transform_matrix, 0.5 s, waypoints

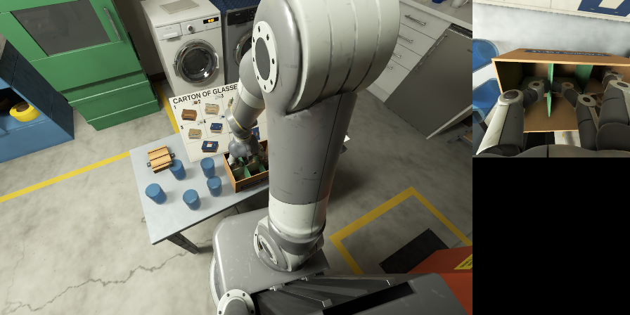R 401 8 79, 0 -6 -100, 14 -99 6, 0, tips 0 -13 175, 30 101 174, 0 8 177, -30 95 176. Base. Camera 7 140 772, 52 -13 -84, -24 -97 0
matrix: 0.990 0.144 0.005 0.401 0.144 -0.988 -0.064 0.008 -0.005 0.064 -0.998 0.079; gripper: 0.000; thumb: 0.000 -0.013 0.175; index: 0.030 0.101 0.174; middle: 0.000 0.008 0.177; ring: -0.030 0.095 0.176
base: 0.000 0.000 0.000

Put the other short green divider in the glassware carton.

matrix: 0.990 0.143 0.007 0.402 0.144 -0.988 -0.055 0.008 -0.001 0.056 -0.998 0.077; thumb: 0.000 -0.014 0.175; middle: 0.000 0.009 0.178
